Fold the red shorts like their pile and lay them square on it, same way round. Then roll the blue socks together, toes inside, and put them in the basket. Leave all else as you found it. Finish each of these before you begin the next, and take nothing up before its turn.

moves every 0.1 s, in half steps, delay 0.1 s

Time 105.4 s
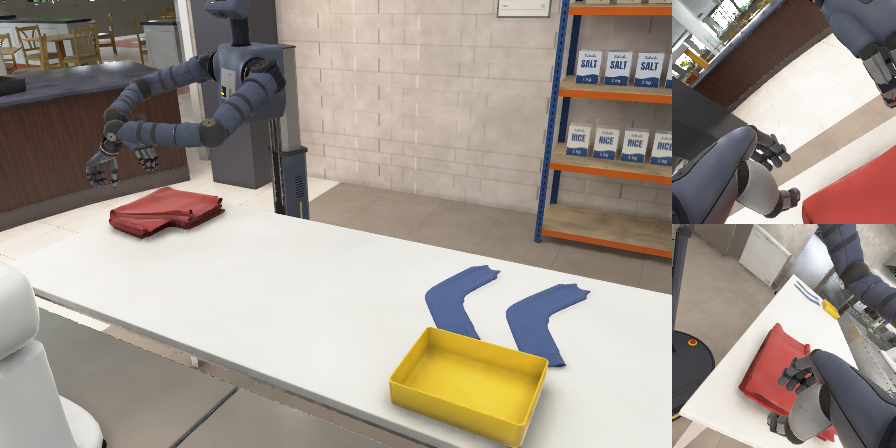C524 R318660758511599493581487443037t515521624i521572625m504573625r488573622l472576609e292604850 L302657709500600500588500453036t514479625i521428626m504427625r487426621l473425609e400613687

R486484504502522500500 L555472490500494500500
R484484504502522500500 L561470487500494500500
R484482502502524502500 L567472486500494500500
R482482502502526502500 L573472486502494500500
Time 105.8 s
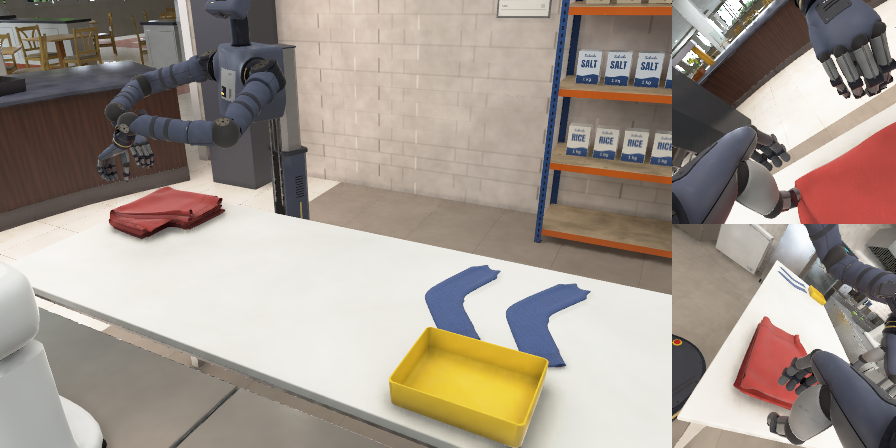C524 R315657758509599493570489429038t515520624i521573625m504573625r488573622l472576609e291601854 L315651707499600500590500457036t514479625i521427626m504427625r487426621l473425609e413611681

R484482504502526500500 L577474487502494498500
R480482504502528502500 L579476487500494498500
R478482504502530502500 L581476485500492500500e584474481
R478482504502530502500 L585478484502492500500
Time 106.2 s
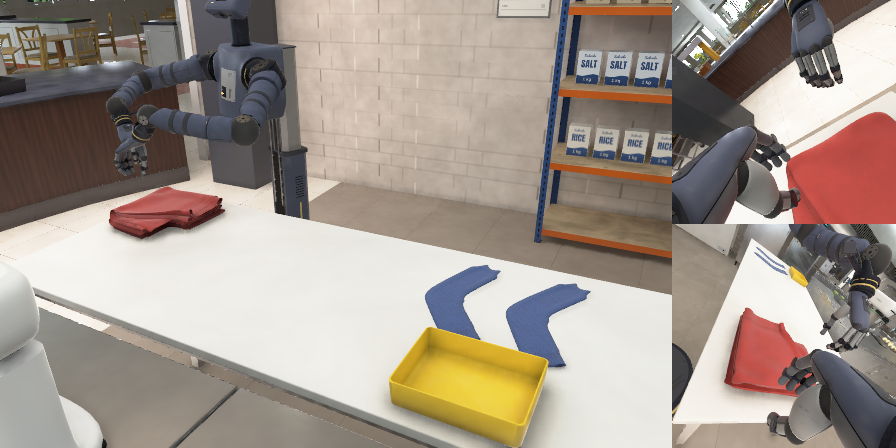C524 R310653759507600493554491416038t515520624i521573625m504573625r488573622l472576609e291598859 L332646704499600500593501462036t514479625i521427626m504427625r487426621l473425609e431607676

R478482504504530502500e498472520 L587480484502494498500
R476482505504530502500 L587482484500494498500
R474482505502532502500 L587484484500492500500
R474484505502532502500 L587486486502492500500
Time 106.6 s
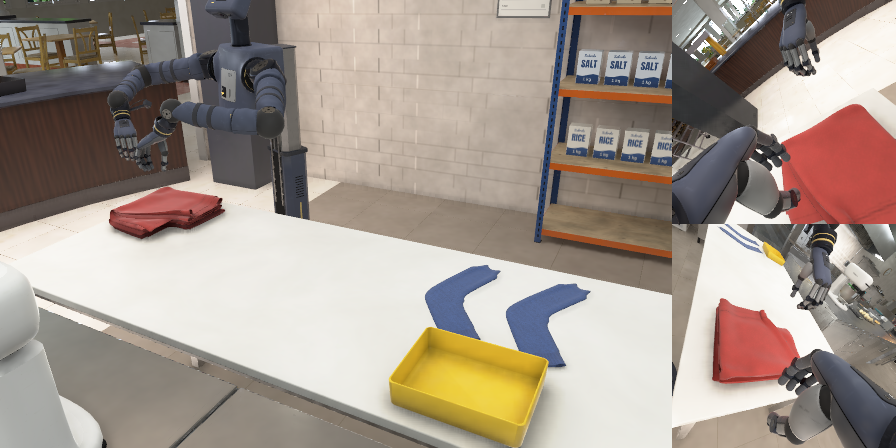C524 R305649760505600494533493406038t515520624i521573625m504573625r488573622l472576609e291593863 L351642700499600500595501468036t514479625i521427626m504427625r487426621l473425609e451601675

R474486505502532502500 L585488486502494498500
R472486505504532502500 L583490487500494498500
R472488503504530500500 L581492487500492498500
R474488503502530500500 L577492487500492500500
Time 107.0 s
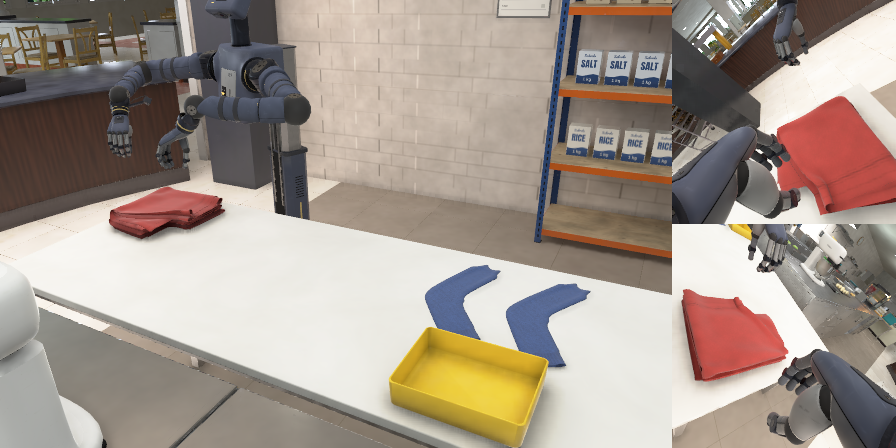C524 R299646761503600496510496401038t515520624i521573625m504573625r488573621l472576609e292590866 L369640697500600500596500473036t514479625i521427626m504427625r487426621l473425609e471591680

R474490505502530502500 L573492486500494500500
R474490505502528502500 L569494488500496500500
R474492505504528502500 L565496491502496498500
R476494503504526502500e498486498 L559498489502494498500
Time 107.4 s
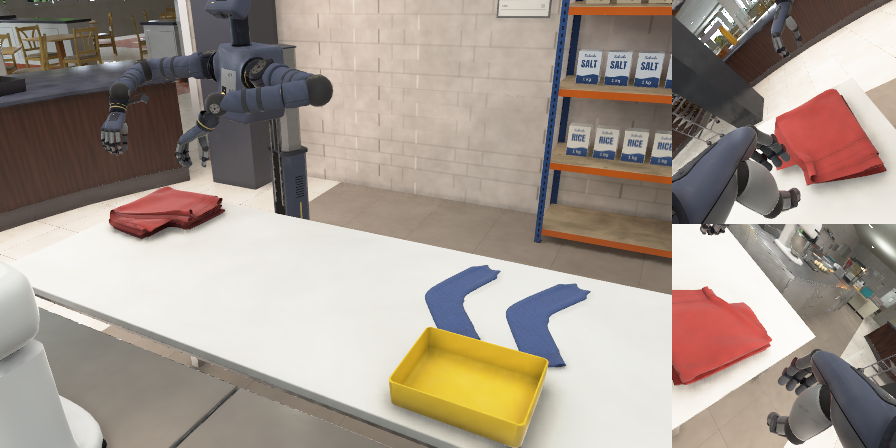C524 R294644762502600498488498401038t515520624i521573625m504573625r488573622l472576609e292589867 L384638695500600500597500477036t514479625i521427626m504427625r487426621l473425609e486579688

R478494502502524502500 L551498490500494500500
R478494502502524502500 L544498493
R478494504502522502500 L536498494500498500500
R480496502502518502500 L522500496
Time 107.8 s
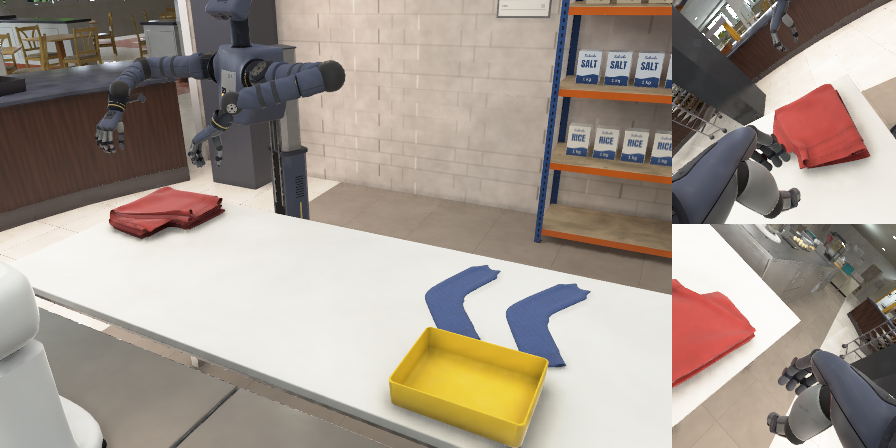C524 R288643763500600499469499405038t515520624i521573625m504573625r488573622l472576609e291587867 L395638693499600500598501480036t514479625i521427626m504427625r487426621l473425609e494572696

R482498502502518502500
R486498502502516500500
R490498501500512500500
R494498501
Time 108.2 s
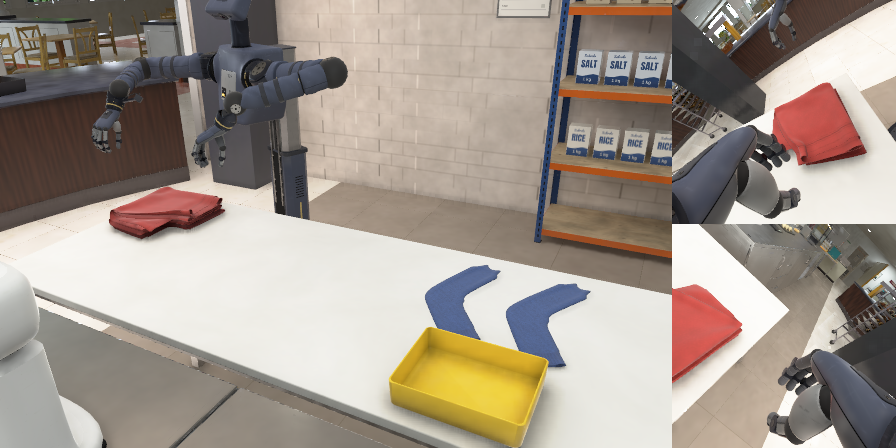C524 R286642763500600500460500409038t515520624i521573625m504573625r488573621l472576609e291587866 L395638693500600500598500480036t514479625i521427626m504427625r487426621l473425609e494571697

R498500502
hold
hold
hold
B500500503
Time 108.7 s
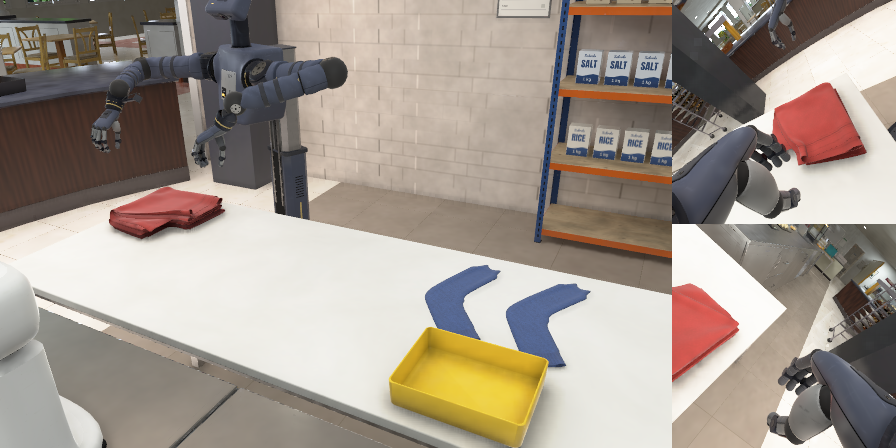C524 R285642763500600500459500409038t515520624i521573625m504573625r488573621l472576609e291587866 L395638693500600500598500480036t514479625i521427626m504427625r487426621l473425609e494571697

B500500508
B500500514
B500500520
R502500498 L502500500 B500500526
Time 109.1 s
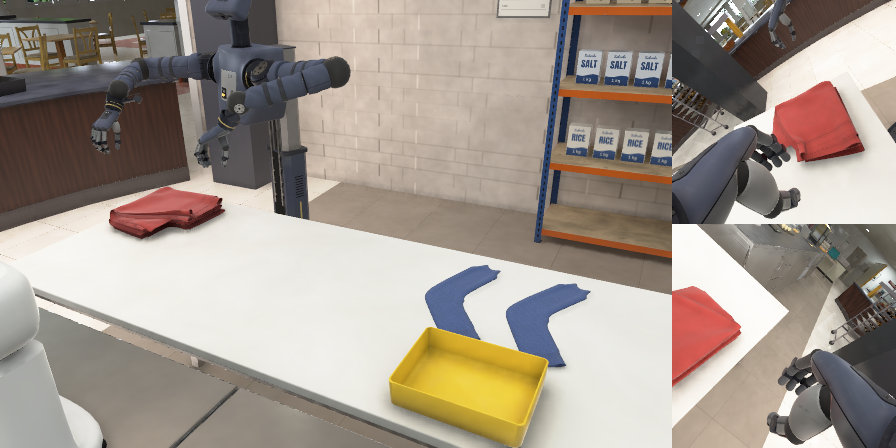C524 R288642757500600500464500407038t515520624i521573625m504573625r488573622l472576609e289587861 L400638692500600500599500484036t514479625i521427626m504427625r487426621l473425609e498571699

B500500531
B500500536
B500500541
L502500500 B500500546
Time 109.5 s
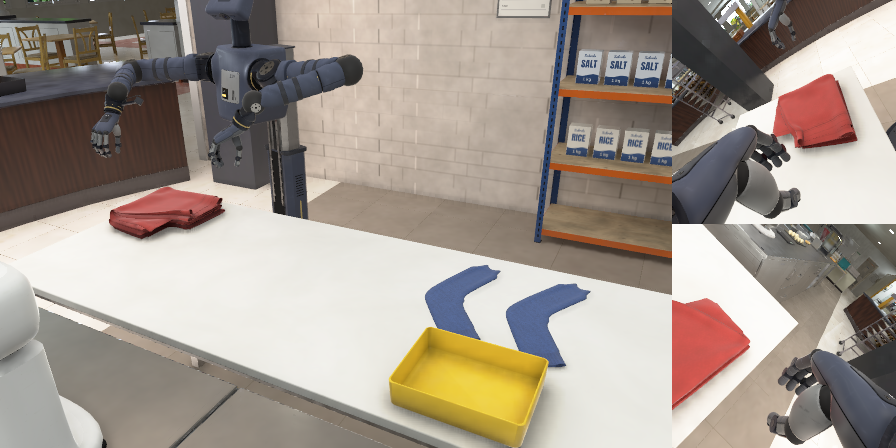C524 R294642745500600500473500404038t515520624i521573625m504573625r488573622l472576609e285587847 L412638691500600500600500494036t514479625i521427626m504427625r487426621l473425609e510571709

B500500550
R502500498 B500500555
B500500560
B500500564
